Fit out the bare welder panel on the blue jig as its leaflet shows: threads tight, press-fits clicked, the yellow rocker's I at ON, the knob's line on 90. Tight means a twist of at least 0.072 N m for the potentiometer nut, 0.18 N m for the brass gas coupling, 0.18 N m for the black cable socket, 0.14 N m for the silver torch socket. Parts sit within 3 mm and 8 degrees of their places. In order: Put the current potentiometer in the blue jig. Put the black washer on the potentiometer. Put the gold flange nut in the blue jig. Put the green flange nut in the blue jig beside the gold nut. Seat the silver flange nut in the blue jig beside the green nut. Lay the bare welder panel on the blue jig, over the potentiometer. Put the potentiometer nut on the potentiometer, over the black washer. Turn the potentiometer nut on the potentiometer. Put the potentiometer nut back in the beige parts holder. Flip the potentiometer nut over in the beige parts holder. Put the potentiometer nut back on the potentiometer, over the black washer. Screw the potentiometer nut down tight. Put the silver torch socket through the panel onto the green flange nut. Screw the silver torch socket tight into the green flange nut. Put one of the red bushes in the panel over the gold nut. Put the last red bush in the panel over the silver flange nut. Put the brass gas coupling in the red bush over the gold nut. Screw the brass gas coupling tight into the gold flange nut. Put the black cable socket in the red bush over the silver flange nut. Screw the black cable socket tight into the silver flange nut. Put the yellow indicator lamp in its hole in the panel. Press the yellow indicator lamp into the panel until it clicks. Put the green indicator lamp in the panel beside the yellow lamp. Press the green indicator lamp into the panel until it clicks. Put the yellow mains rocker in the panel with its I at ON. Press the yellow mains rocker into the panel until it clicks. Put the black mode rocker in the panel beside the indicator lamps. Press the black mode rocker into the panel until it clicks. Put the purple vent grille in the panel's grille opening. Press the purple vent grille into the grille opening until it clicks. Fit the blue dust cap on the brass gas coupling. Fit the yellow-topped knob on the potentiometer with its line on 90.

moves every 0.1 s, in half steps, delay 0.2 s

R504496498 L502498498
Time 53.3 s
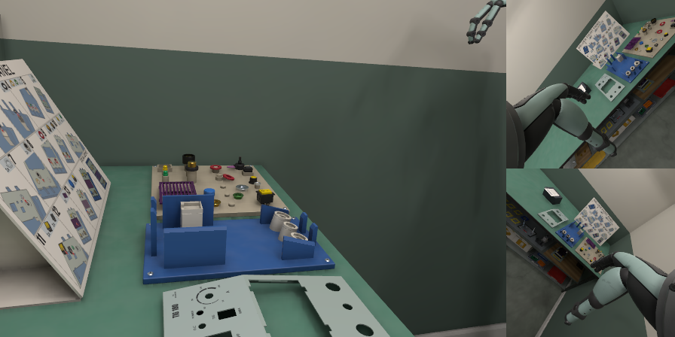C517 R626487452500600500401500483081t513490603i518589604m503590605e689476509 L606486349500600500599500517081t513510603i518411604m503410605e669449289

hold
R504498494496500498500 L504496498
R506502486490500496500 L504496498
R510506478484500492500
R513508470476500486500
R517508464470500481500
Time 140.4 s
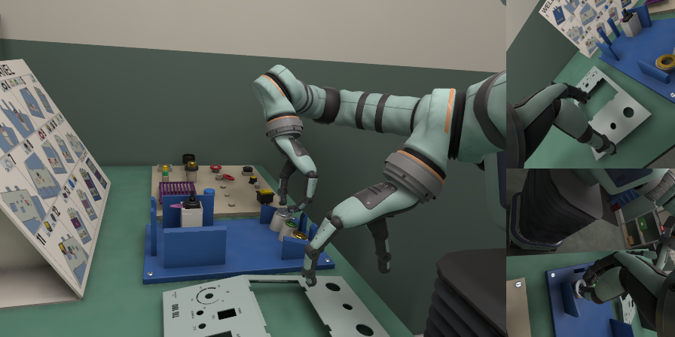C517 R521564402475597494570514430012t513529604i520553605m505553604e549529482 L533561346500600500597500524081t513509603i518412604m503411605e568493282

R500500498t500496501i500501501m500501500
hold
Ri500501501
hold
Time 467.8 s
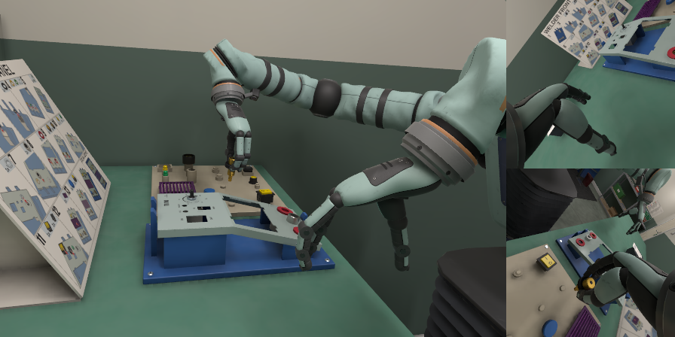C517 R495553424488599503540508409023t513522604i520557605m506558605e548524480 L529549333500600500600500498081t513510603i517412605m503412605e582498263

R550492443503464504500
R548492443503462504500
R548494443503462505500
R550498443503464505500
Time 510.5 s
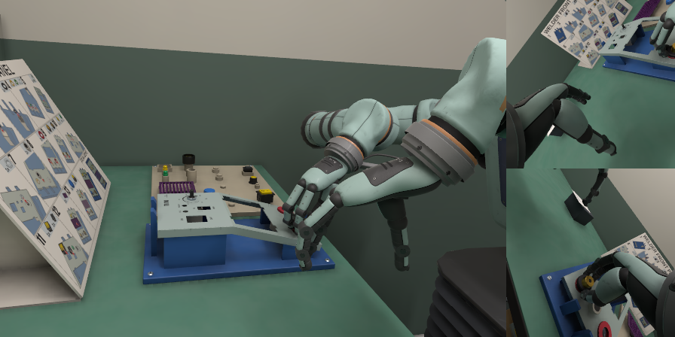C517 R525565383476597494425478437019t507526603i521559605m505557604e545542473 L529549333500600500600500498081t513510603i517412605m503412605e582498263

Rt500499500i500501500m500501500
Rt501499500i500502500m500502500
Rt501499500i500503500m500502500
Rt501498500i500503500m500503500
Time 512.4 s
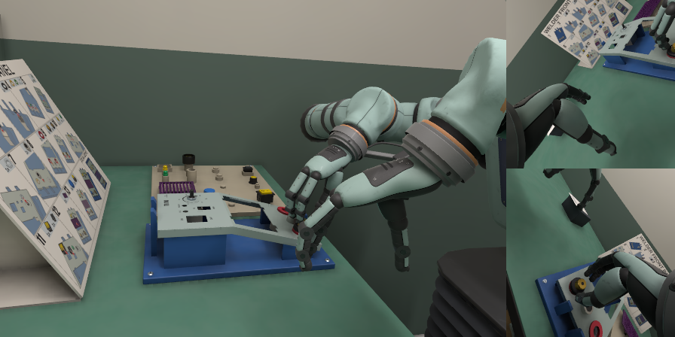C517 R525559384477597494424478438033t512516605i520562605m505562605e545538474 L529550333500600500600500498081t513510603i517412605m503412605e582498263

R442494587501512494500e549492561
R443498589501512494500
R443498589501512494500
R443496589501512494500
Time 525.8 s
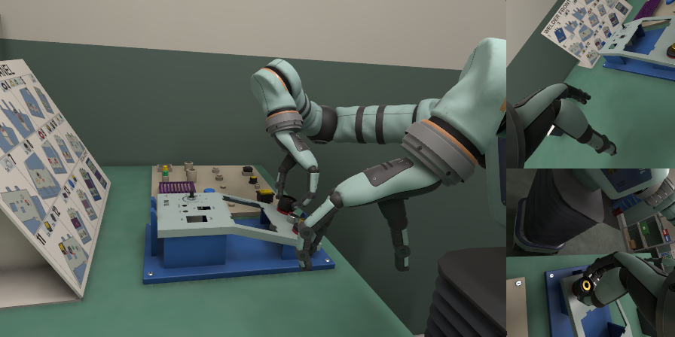C517 R521561402476597495566512426024t510520604i521557605m505558605e547540477 L529549333500600500600500498081t513510603i517412605m503412605e582498263

R500498502473606495500
R500498502472608493500e543510538
R502500502472606493500
R502500500473606495500
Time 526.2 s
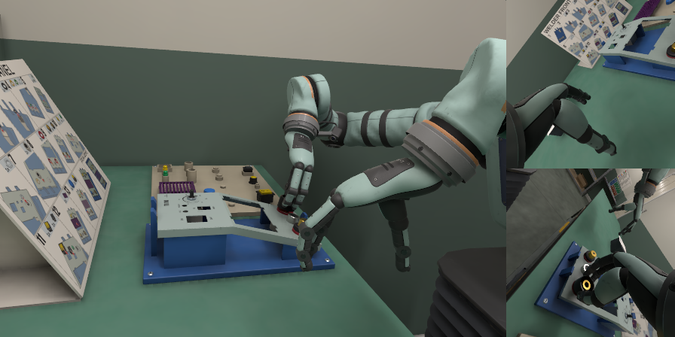C517 R521561402476597495491493401024t512521604i521558605m505558605e558545489 L529549333500600501600500498081t513510603i517412605m503412605e582498263

R502500500473606495500e482510483
R502500502472608493500
R502500502474606493500
R502498500476598495500
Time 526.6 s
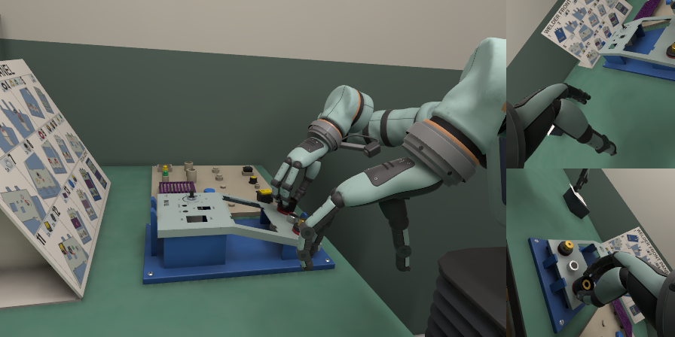C517 R521562402477597494422478441024t512522604i521558605m505559605e560545491 L529550333500600500600500498081t513510603i517412605m503412605e582498263

R500496500485564499500t502514496i498491498
R500496500494524501500
hold
R502498502
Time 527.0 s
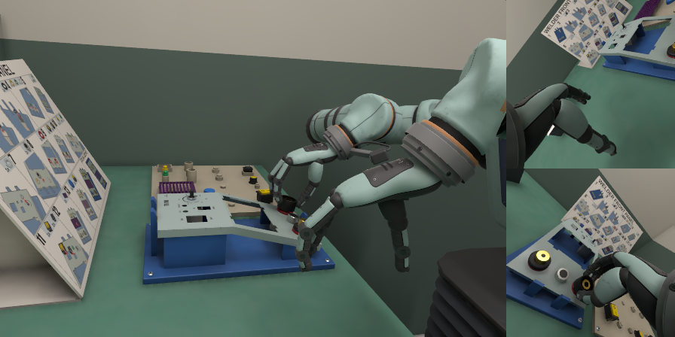C517 R521562402476597494403476497024t513521604i521557605m505558605e549542479 L529550333500600500600500498081t513510603i517412605m503412605e582498263

Rt502513497i498494499m500494498
R502498502502498500500t500505499i499498499m500498499
R502498502502494500500t500499500i500501500m500501500
R502498502504480501500m500501500
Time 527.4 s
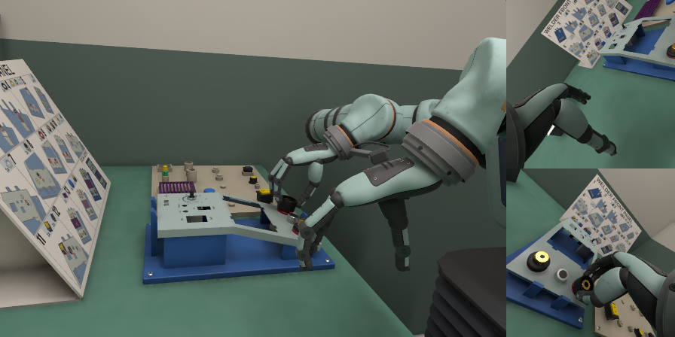C517 R521562402476597493403476497024t513521604i521557605m505558605e548542478 L529549333500600500600500498081t513510603i517412605m503412605e582498263

R502498502511460502500t500498500i500501500m500502500
R502498502517434505500t500498500i500502500m500502500
R502498500522412506500t499497500i500503500m500503500e554520554
R502496500522402508500
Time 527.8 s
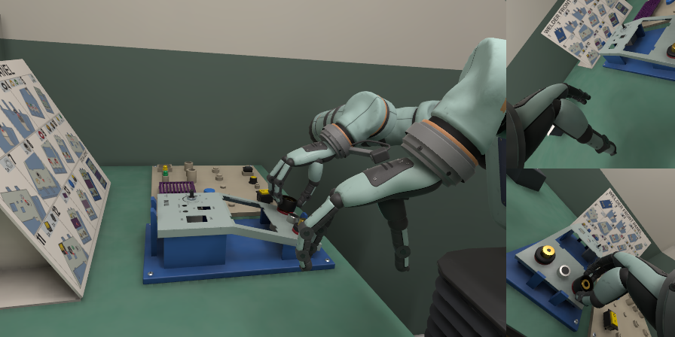C517 R521562402477597494406477473029t513518604i521560605m505560605e552544482 L529549333500600500600500498081t513510603i517412605m503412605e582498263

R502496502522400508500t500498500
R500496502522402508500t500499500e515494515
R500496500522402506500i499500500
R500496498524402505500m501501500e472502475
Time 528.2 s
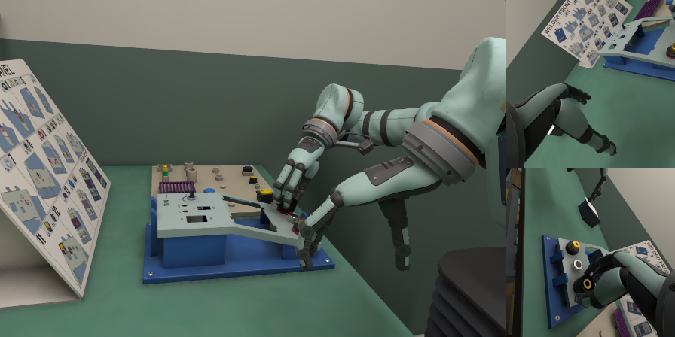C517 R521562403476597495451484415034t513516604i521562605m505562605e561545492 L529549333500600500600500498081t513510603i517412605m503412605e582498263

R502496498524402505500
R502496500524400505500i500501500
R502496500526400505500
R504496499526400505500
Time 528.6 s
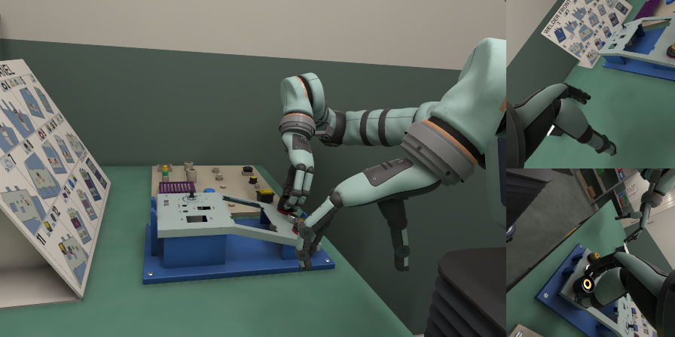C517 R521562403476597494523500403035t513516604i520562605m505563605e557544488 L529549333500600500600500498081t513510603i517412605m503412605e582498263

R504494499526402505500
R502494500526402505500
R502496500526406507500
R502496498517438505500
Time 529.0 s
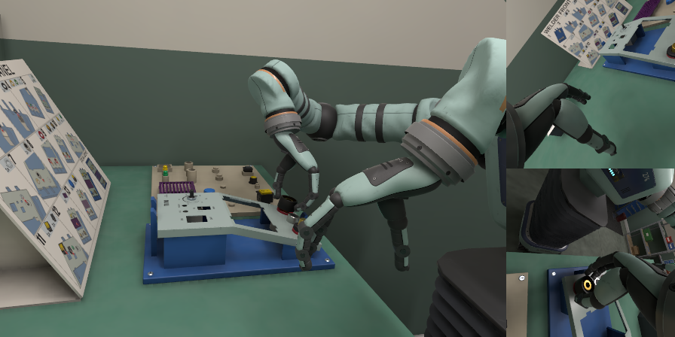C517 R521562403476597493583516446035t513516604i521563605m506563605e546538477 L529549333500600500600500498081t513510603i517412605m503412605e582498263

hold
R502496502502496502500
hold
Rt500502500i499499500m500498500
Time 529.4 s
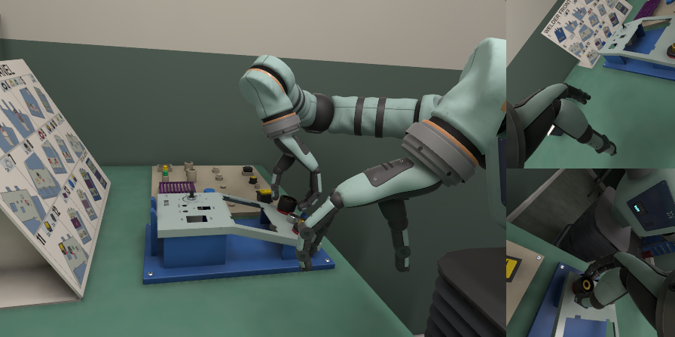C517 R521562402476597493596522482035t513516604i521563605m506563605e541532468 L529549333500600500600500498081t513510603i517412605m503412605e582498263

Rt500508500i499493500m500492500
Rt500506500i500494501m500494500
Rt500505499i500498500m500498499
Rt501510497i500498499m500497498
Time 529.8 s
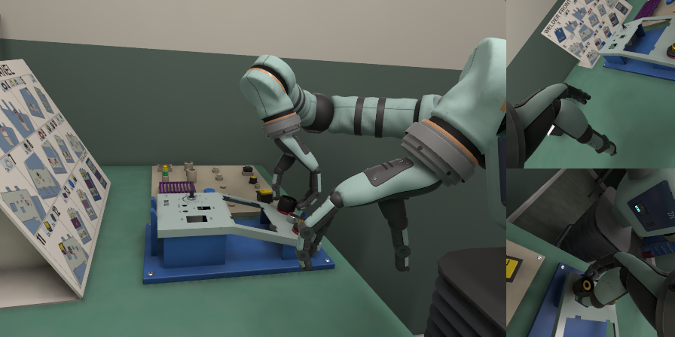C517 R521562402476597494596523482028t513519605i520560605m506560605e541532468 L529549333500600500600500498081t513510603i517412605m503412605e582498263

Rt501516495i499495498m499494497
R502498502500506500500t501515496
R504498501491540498500i499494499m499492498e512528518
R504498501478582494500t501514497m500492498
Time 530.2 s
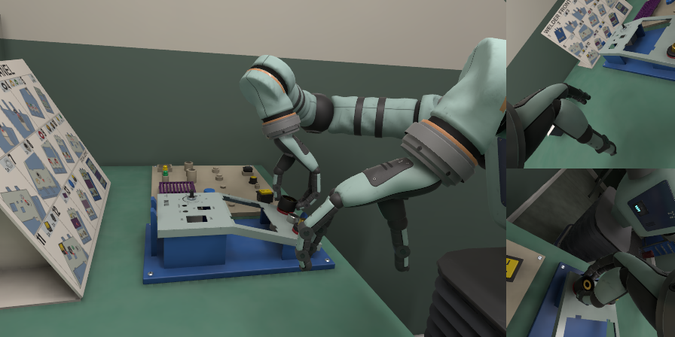C517 R521562403476597494596523481025t513521604i520559605m505560605e541532468 L529550333500600500600500498081t513510603i517412605m503412605e582498263

R502498502474602493500i499494499
R502498502472606493500
R502498500473606495500e555536560
R502498500473606495500
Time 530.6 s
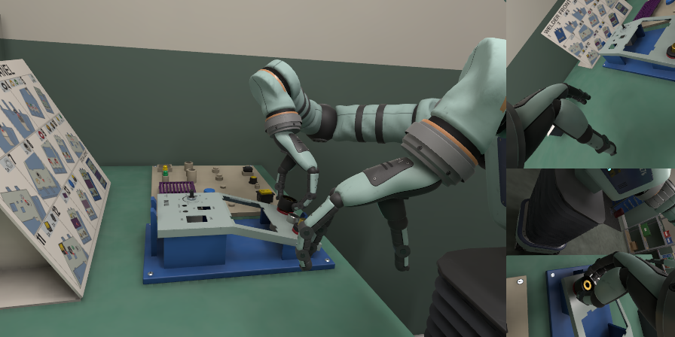C517 R521562403476597495567512427025t512521604i520558605m505559605e547539477 L529549333500600500600500498081t513510603i517412605m503412605e582498263

R500498500472606493500
R500498502472606493500e541506539
R502498502472606493500
R502498500473606495500e507506505
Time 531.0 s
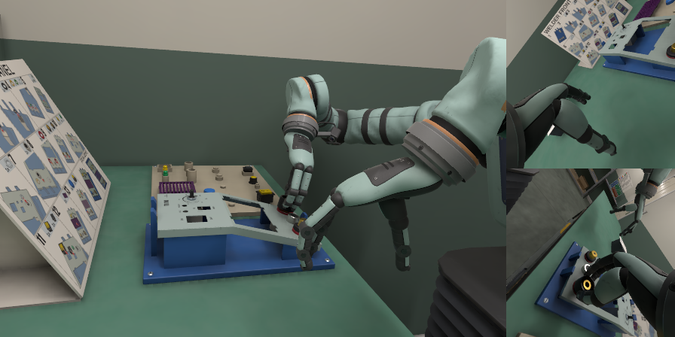C517 R521562403477597495493493401025t513521604i520559605m505560605e558543490 L529549333500600500600500498081t513510603i517412605m503412605e582498263

R502498500474606495500
R502498500474606493500
R500498500474606493500
R500498502476602495500
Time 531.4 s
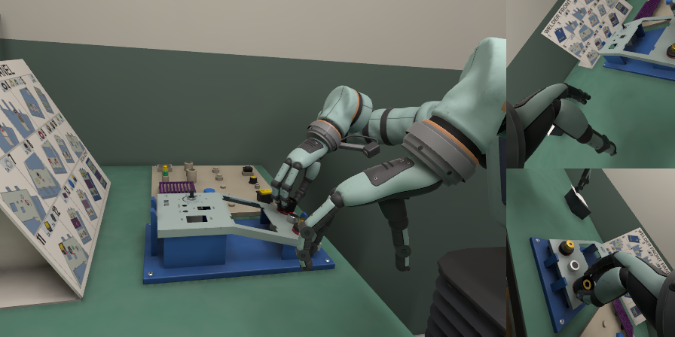C517 R521562402477597494423478440025t513522604i520559605m505560605e560544491 L529549333500600500600500498081t513510603i517412605m503412605e582498263

R500496502485568499500
hold
hold
R502496502500500500500
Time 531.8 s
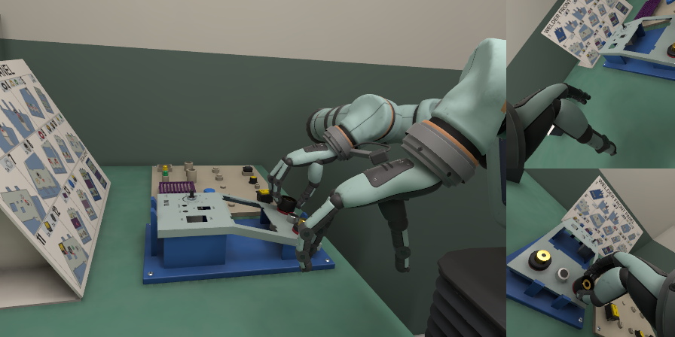C517 R521562402476597494403476497025t513521604i520559605m505559605e549542479 L529550333500600500600500498081t513510603i517412605m503412605e582498263

hold
Rt500512497m500494498
Rt500505499i500498500m500497500
R502498502502496502500t500499500i500501500m500501500
R502498502504480501500t500499500m500501500
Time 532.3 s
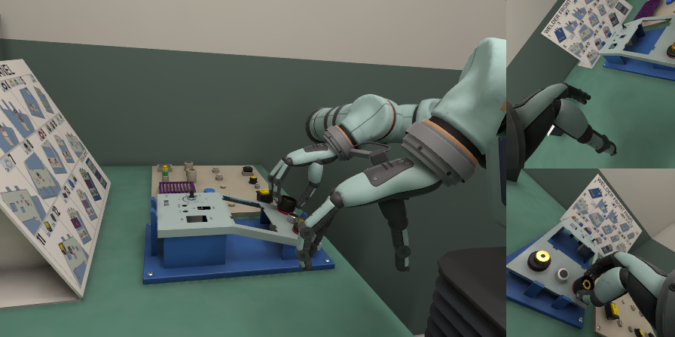C517 R521562402476597494403476497025t513521604i520559605m505559605e548541479 L529549333500600500600500498081t513510603i517412605m503412605e582498263

R502498502509462502500t500499500i500502500m500502500e528526529
R502498502515436503500t500498500i500502500m500502500
R502498502522414506500t500497500i500503500m500503500
R502496502524402507500i500503500m500502500
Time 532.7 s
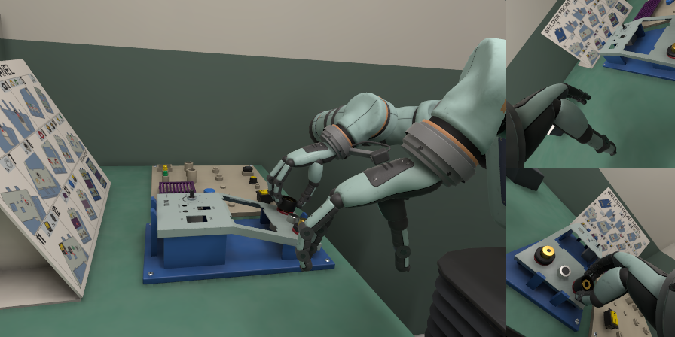C517 R521562402477597494406476475029t514519605i520561605m505561605e552544482 L529550333500600500600500498081t513510603i517412605m503412605e582498263

R502496500524400507500t500499500i500501500m500501500e536496536
R500496500522400508500t500499500
R500496500522400506500t499499500i500499500
R500494500522400506500e477502478
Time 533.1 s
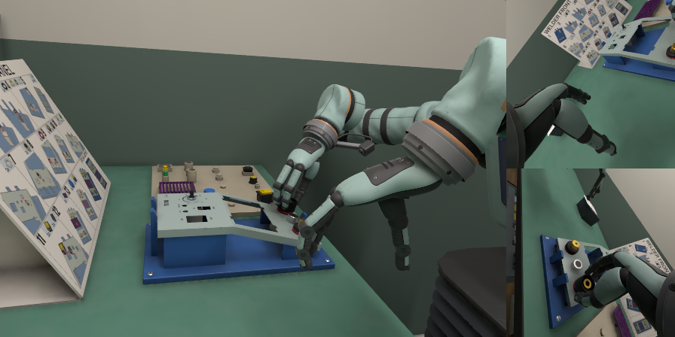C517 R521562403476597495448484416034t514517605i520563605m505563605e561543492 L529549333499600500600501498081t513510603i517412605m503412605e582498263

R500494498524400505500
R502496498524400505500
R504496497524400505500
R504496499524400505500
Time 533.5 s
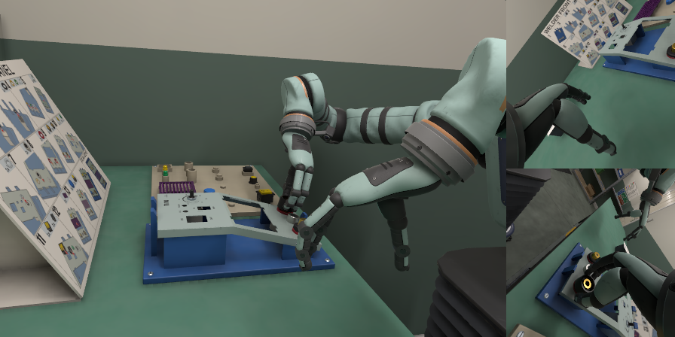C517 R521562403476597495512497401034t513516605i520563605m505563605e558542489 L529549333500600500600500498081t513510603i517412605m503412605e582498263

R502496500526400505500
R502496500526400507500
R502494498524404507500
R502494498517436505500
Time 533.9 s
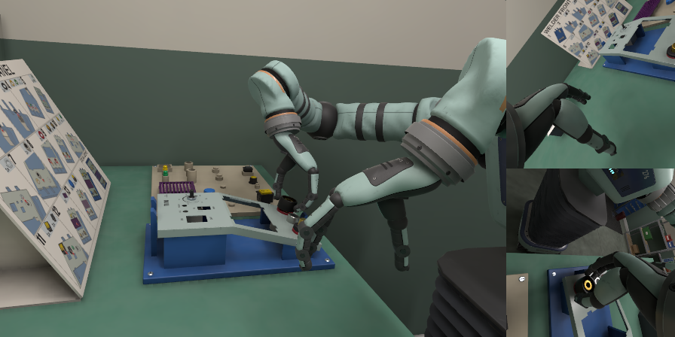C517 R521562403476597494582517445035t513516605i520563605m505563605e547537477 L529549333500600500600500498081t513510603i517412605m503412605e582498263

R502496500508474500500
hold
hold
Rt500502500i500499500m500498500
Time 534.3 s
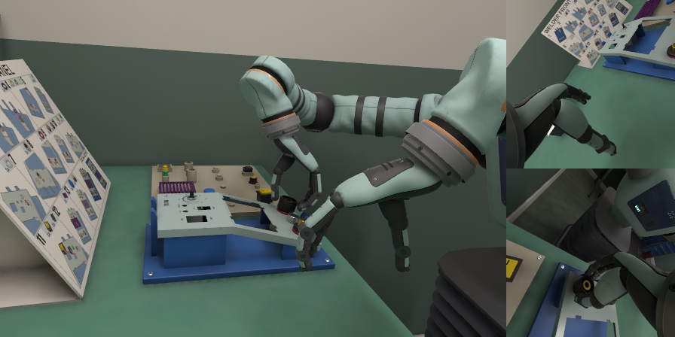C517 R521562403477597494596522482035t513516605i520563605m505563605e541531468 L529549333500600500600500498081t513510603i517412605m503412605e582498263

Rt500505500i500493500m500493500
Ri500490500m500490500
Rt500505500i500495500m500495500
Rt500503499i500500499m500499499
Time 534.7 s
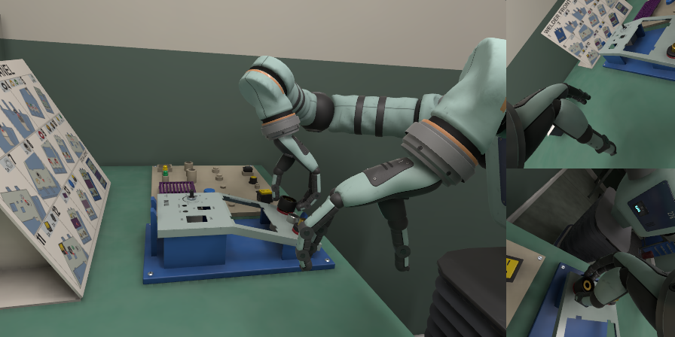C517 R521562403477597494596522482029t513518605i520559605m505560605e541531468 L529549333500600500600500498081t513510603i517412605m503412605e582498263

Rt500510498i499498499m500497498
Rt501515496i499495498m500494497
Rt501517495i499492498m500492497
R504496499500504500500t501516496m500491497
R504496499492536500500e511526516
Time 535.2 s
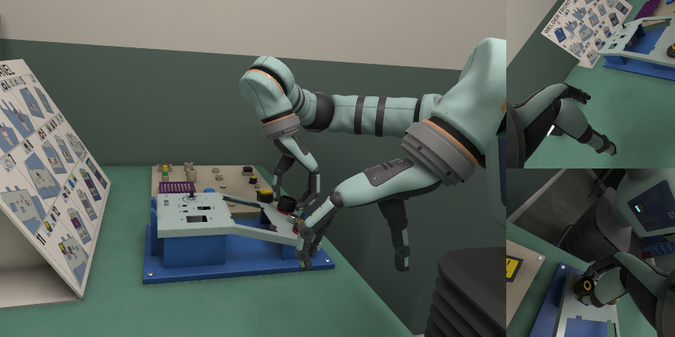C517 R521562403477597494596522482026t513520604i520558605m505559605e541531468 L529549333500600500600500498081t513510603i517412605m503412605e582498263

R504496501481578496500
R502496502474602493500
R502498502472606493500
R502496502473606495500
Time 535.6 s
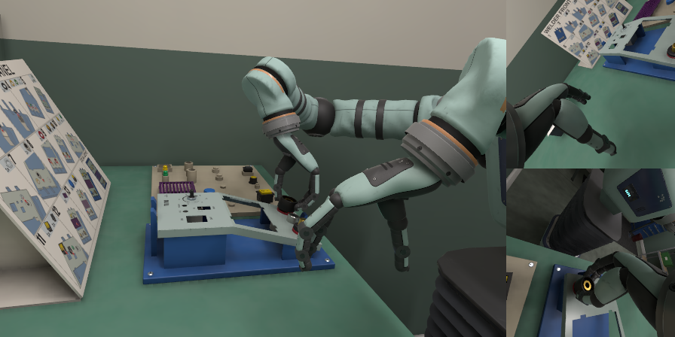C517 R521562403476597495586519453025t513520604i521557605m506558605e544536473 L529549333500600501600500498081t513510603i517412605m503412605e582498263

R500496500473606495500e553524559
R500496500472606493500
R500496502472606493500e543504540
R500498502473606495500
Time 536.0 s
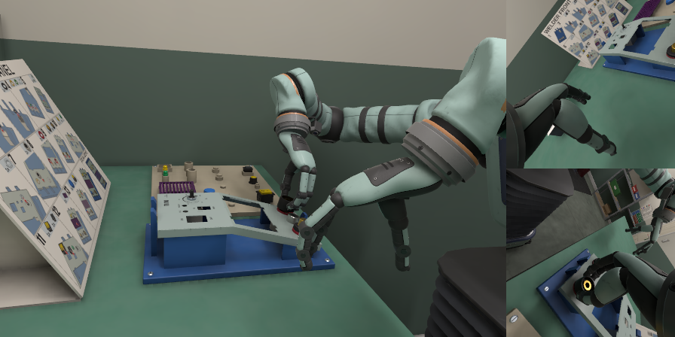C517 R521562402476597495525501403025t513521604i521557605m506559605e555542487 L529549333500600501600500498081t513510603i517412605m503412605e582498263

R502498502474606495500
R502498502474606493500e485512485
R502498502472606493500
R502498502474606495500
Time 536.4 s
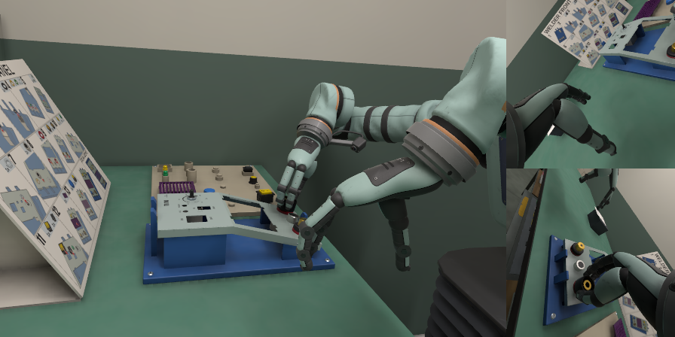C517 R521562402477597495447483417025t513521604i521558605m506559605e562541493 L529549333500600500600500498081t513510603i517412605m503412605e582498263

R502498502476602495500
R502496502483572497500
R502496502494530501500
hold
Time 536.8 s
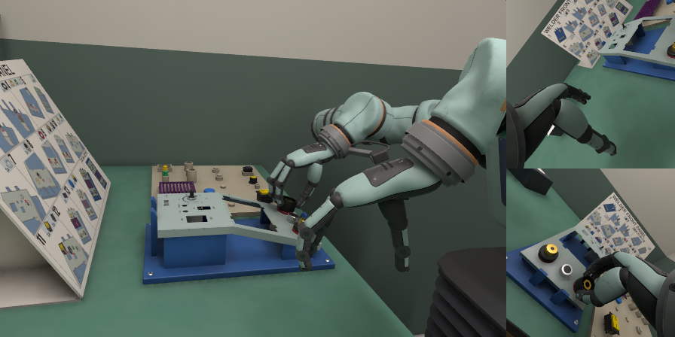C517 R521562402477597493404476484025t514521604i521558605m506559605e551542482 L529549333500600500600500498081t513510603i517412605m503412605e582498263

hold
R502496502500500500500
hold
hold
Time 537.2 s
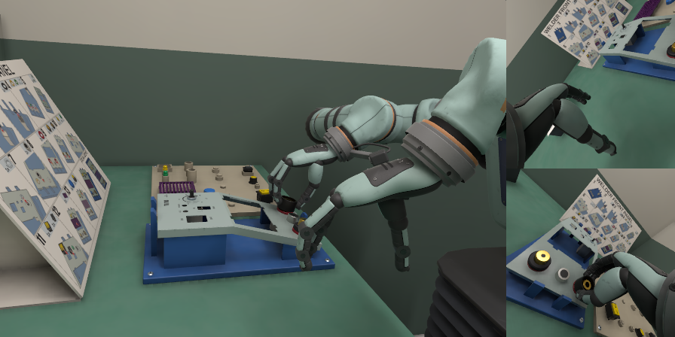C517 R521562402476597493403476498025t514521604i521558605m506559605e549541479 L529549333500600500600500498081t513510603i517412605m503412605e582498263

hold
hold
R502496502500500500500
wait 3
R502496502502498500500t500509498i499495499m499494498
R502496502504492499500t500502500i500499500m500499500
R502496502508476500500t500499500i500501500m500501500
R502498502513458503500t500499500i500502500m500502500
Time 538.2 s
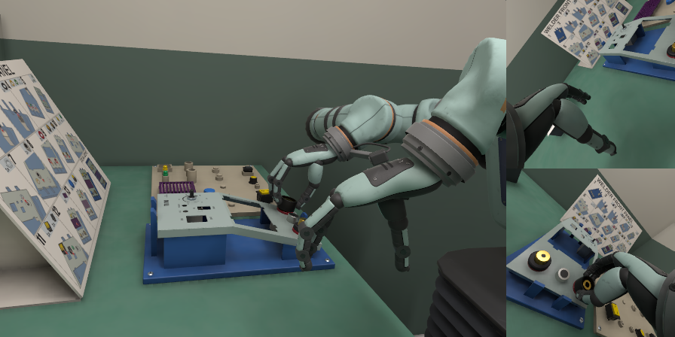C517 R521562402476597493403476496025t514521604i521558605m506559605e549541479 L529549333500600500600500498081t513510603i517412605m503412605e582498263

R503498504517432505500t499498500i500502500m500502500
R502498502522410506500t499498500i500502500m500503500
R502496502524400507500t499497500i500503500m500503500
R500496502524400507500
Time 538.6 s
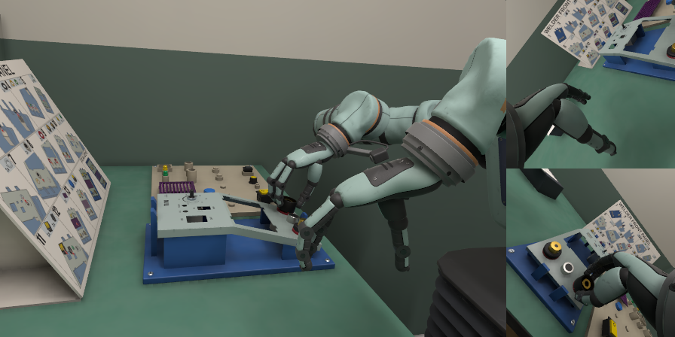C517 R521562403477597495413477456030t514519605i521561605m506561605e555543486 L529549333500600500600500498081t513510603i517412605m503412605e582498263

R500496500522400508500m500501500e513494514
R500496500522400506500
R500496500522400506500i499499500e474506475
R500494498524400505500m500499500
